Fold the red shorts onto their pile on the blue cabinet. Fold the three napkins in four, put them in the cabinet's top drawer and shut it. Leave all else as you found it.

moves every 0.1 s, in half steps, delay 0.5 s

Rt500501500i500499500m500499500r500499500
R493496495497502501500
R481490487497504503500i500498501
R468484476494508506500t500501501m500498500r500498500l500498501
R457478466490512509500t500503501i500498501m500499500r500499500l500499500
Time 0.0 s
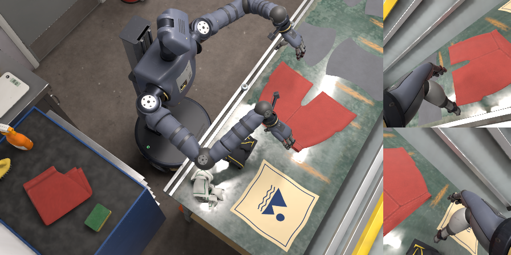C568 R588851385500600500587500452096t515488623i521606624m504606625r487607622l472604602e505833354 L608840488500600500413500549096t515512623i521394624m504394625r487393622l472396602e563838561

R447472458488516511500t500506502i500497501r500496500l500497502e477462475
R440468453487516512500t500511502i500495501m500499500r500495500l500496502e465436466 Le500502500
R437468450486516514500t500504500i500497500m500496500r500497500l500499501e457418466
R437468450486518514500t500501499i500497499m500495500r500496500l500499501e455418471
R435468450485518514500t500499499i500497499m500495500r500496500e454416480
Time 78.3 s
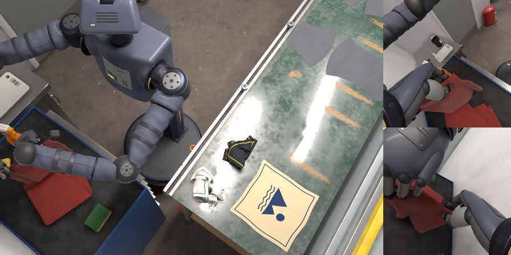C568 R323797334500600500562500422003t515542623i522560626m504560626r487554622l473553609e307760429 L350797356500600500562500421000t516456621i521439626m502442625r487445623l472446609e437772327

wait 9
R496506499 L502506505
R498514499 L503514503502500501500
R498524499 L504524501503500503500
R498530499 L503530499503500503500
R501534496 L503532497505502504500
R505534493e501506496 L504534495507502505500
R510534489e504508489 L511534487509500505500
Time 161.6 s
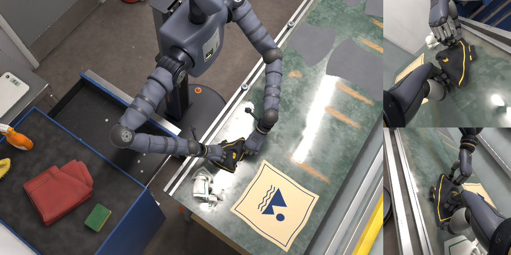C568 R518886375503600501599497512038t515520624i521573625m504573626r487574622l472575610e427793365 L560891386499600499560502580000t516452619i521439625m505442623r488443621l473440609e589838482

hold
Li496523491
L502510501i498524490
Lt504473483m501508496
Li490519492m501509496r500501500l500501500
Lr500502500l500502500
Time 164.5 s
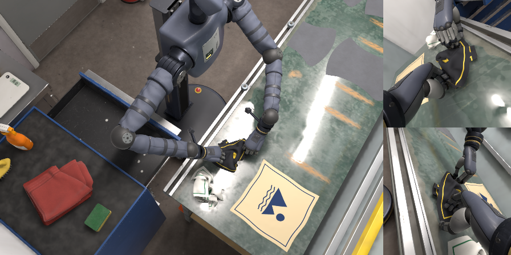C568 R517890375505600501599495515038t515520624i521573625m504573626r487574622l472575610e427797365 L560891386499600499560502580000t513446618i523440625m503442625r488447621l473445609e589838482

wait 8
Rt502501501
hold
R502508501
R500508500
R500508500t502501500
hold
hold
R500504500501498498500
R502500501
Rt502501499
R504498501500500500500t501500499
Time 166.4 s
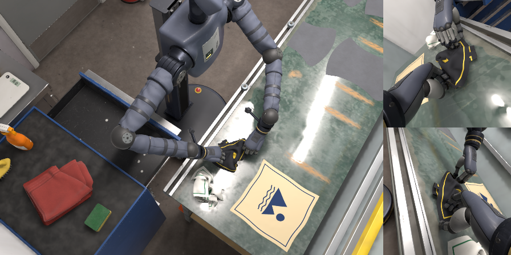C568 R517890374504600501599496515038t515521625i521573625m504573626r487574622l472575610e427797365 L560891386499600499560502580000t513446618i523440625m503442625r488447621l473445609e589838482

R506500502499500502500t499500499
R508500501499500502500t498499500
R506502500499500502500
hold
hold
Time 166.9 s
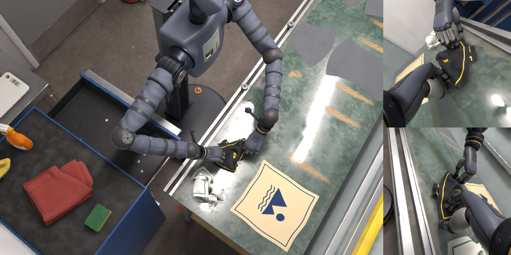C568 R517890375505600501599495516037t517521624i521573625m504573626r487574622l472575610e427797365 L560891386499600499560502580000t514446618i523440625m503442625r488447621l473445609e589838482

hold
R501502498
R501504498
R500506500
R500506500
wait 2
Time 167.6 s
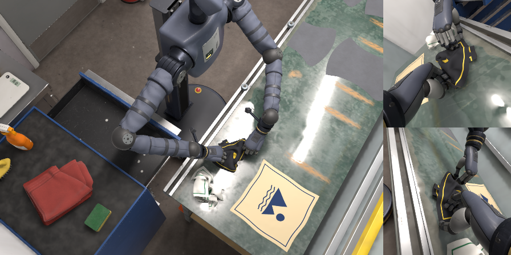C568 R519890375503600500599497516038t515520624i521573625m504573626r487574622l472575610e428799365 L560891386499600499560502580000t514446618i523440625m503442625r488447621l473445609e589838482

R500508500
hold
R500506500
Rt501500501m499500499
hold
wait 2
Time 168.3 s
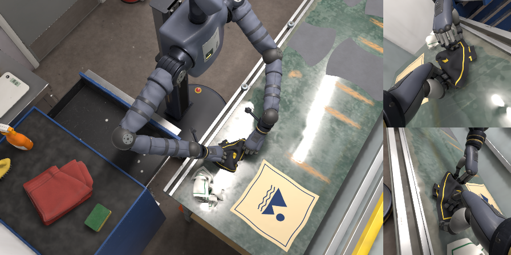C568 R519891375503600500599497516038t515520624i521573625m504573626r487574622l472575610e428800365 L560891386499600499560502580000t514446618i523440625m503442625r488447621l473445609e589838482

hold
Rm501500501
Rt501501500
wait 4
R500508500501500498500
R500508500501500496500
R498508499501500496500
Rt502501499
hold
R500508500
Rt500504500i500498500m500498500r500494500l500495500
Rt501513498i500493499m500496499
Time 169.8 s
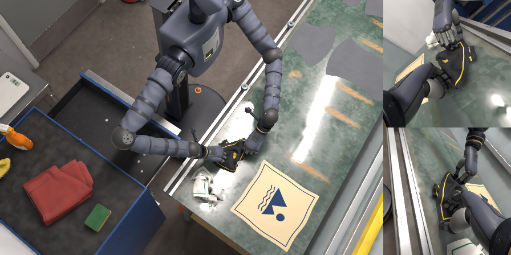C568 R519890375504600500599496516038t515520625i521573625m504573626r487574622l472575610e428799365 L560891386499600499560502580000t514446618i523440625m503442625r488447621l473445609e589838482

Rt501522495i500489498m500493498
Rt502522494i500488497m500493498r500497500l500497500
R500506500i500491498m500494499r500497500l500496500
Rt499485505i500507502m500503502r500502500l500502500
R500504500t498482506i500507503m500503502r500501500l500501500
R500506500i500508502
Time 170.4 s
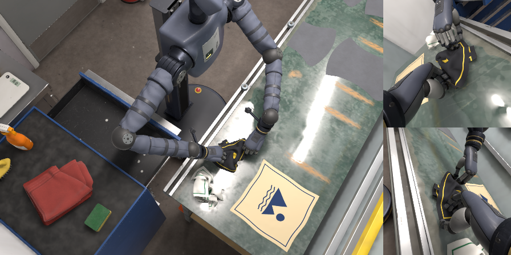C568 R519891375505600500599495516027t516528623i521569625m504571625r487569622l472571610e428799365 L560891386499600499560502580000t514446618i523440625m503442625r488447621l473445609e589838482

Rt499496502i500501501r500494500l500494500
Rt500503500i500497500m500498500
Rt501509498i500494499m500497499
R499508497t501510497i500493498m500496499
Rt501513495i500492497m500495498r500498500l500498499
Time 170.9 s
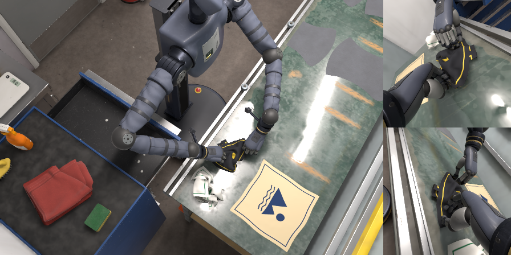C568 R519891375505600500599495516018t516534622i521566625m504567625r487568622l472570610e428800365 L560891386499600499560502580000t514446618i523440625m503442625r488447621l473445609e589838482

Rt500509497
R498506499t501510496i499494498m500497499
R501500498t499485506i500505503m500501503r500501500l500502500 L501500498500500500500
Rt499491504i500504502m500503502r500499500l500499500
Rt500502500i500498500m500499501r500498500
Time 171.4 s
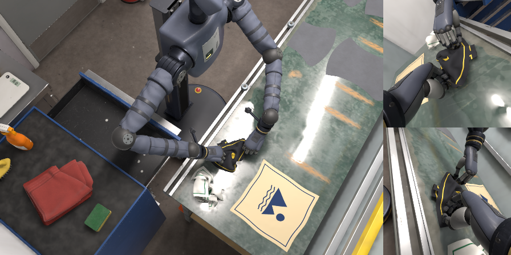C568 R519891375505600500599495516005t517542621i521560624m504564624r487562622l472564610e428800365 L560891386499600499560502580000t514446618i523440625m503442625r488447621l473445609e589838482

Rt502518492i500490496m500495498r500497500l500496500
Ri500490497
Rt499486504i500505502m500502501r500501500l501500500
Rt499483505i500506502r500504500l501504500
Ri500507503
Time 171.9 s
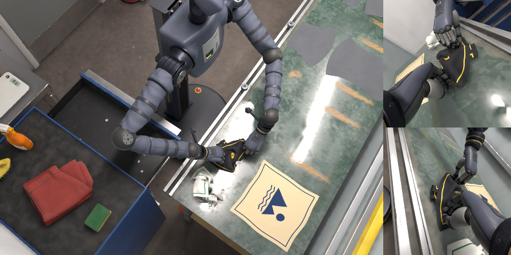C568 R519891375505600501599495516005t516540622i521560624m504561624r487561622l472563609e428800365 L560891386499600499560502580000t514446618i523440625m503442625r488447621l473445609e589838482

Rt500491502
Rt500491502i500505502m499502501 L500502500
Rt500492502i500506501
Rt500500502i500497501m500496501r500494500l500496500
Rt500501501i500495500
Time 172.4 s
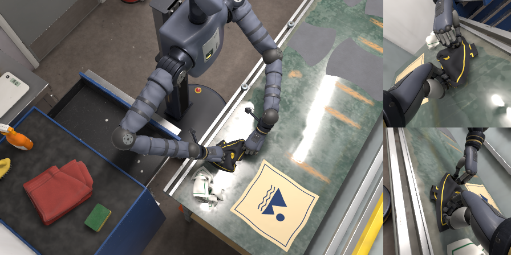C568 R519891375505600501599495516006t515539622i521559624m504560624r487561622l473562609e428800365 L560891386499600499560502580000t514446618i523440625m503442625r488447621l473445609e589838482

Rt500502501m500495500l500496500
Rt500504500i500492499m500494499r500494500l500496500
Rm500495500r500494500l500496500
Rt500503500i500494499m500495500r500494500l500496500
Rt500503500i500494499m500495500r500494500l500496500
Rt500503501i500495499m500495500l500496500
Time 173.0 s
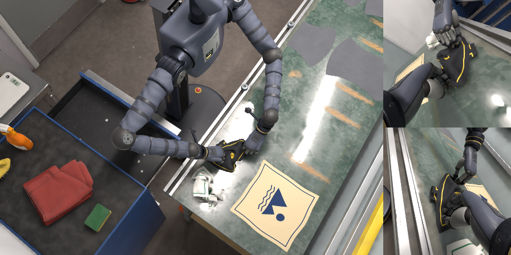C568 R519891375505600500599495516006t515537624i521557626m504558626r487557622l473561609e428799365 L560891386499600499560502580000t514446618i523440625m503442625r488447621l473445609e589838482

Rt500504500m500495500l500496500
Rt500505500r501498499l500495500
R498508499t500505499m500499500
Rt501513495i499490496m500497498
Rt503522490i498485494m501495497
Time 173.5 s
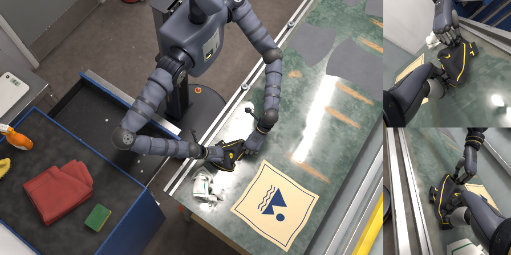C568 R519891375505600500599495516000t515541624i521551626m504551625r487549622l472555609e428799365 L560891386499600499560502580000t514446618i523440625m503442625r488447621l473445609e589838482

Rt504526487i497483492m501493496
hold
Ri496484493
hold
hold
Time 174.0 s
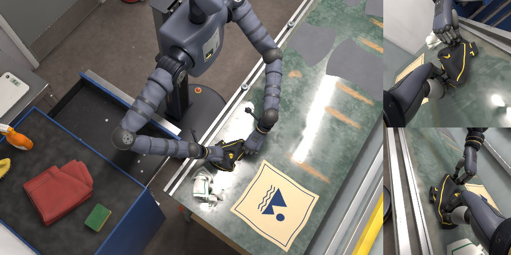C568 R519891375505600500599495516000t514544625i522551626m504547625r488547621l472549609e428799365 L560891386499600499560502580000t514446618i523440625m503442625r488447621l473445609e589838482

Rt503521490
R497502501
R497498501
R500494500
R500488500m501494497
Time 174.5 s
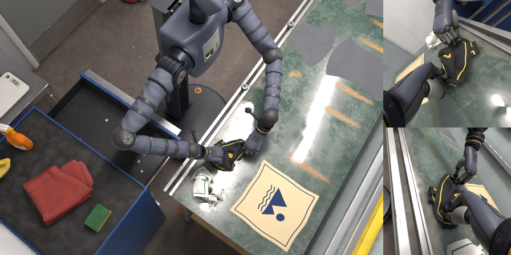C568 R519891375505600500599495516000t515548623i525547625m504547624r488547621l472549609e428800365 L560891386499600499560502580000t514446618i523440625m503442625r488447621l473445609e589838482

R500484500
R502482501
R502480501
R500482500
R500490500t500495501i496503500m499503500r500504500l500504500
Rt499495501i497504501
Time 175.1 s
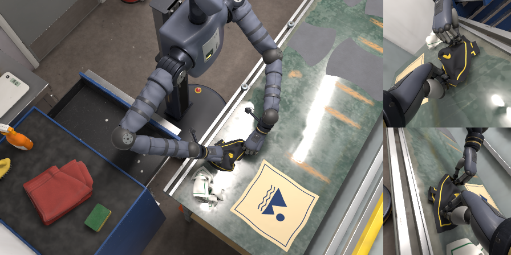C568 R519890375505600501599495516000t515548623i525547625m504547625r488547621l472549609e428798365 L560891386499600499560502580000t514446618i523440625m503442625r488447621l473445609e589838482

Rt499495501m498503501l500503500
Rt500499500i499498500m499501501
Rt500500499
Rt500499499i500498499m500501500
Rt500498500i500499499m500502500
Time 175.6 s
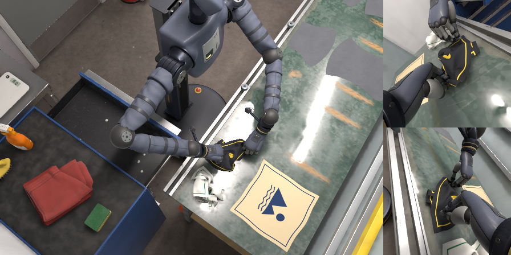C568 R519885375505600501599495516000t515548623i525548625m505548625r488547621l472550609e427794365 L560891386499600499560502580000t514446618i523440625m503442625r488447621l473445609e589838482

hold
Rt500501500m499502501
Rt500501499
Ri501501500
Rt501500499
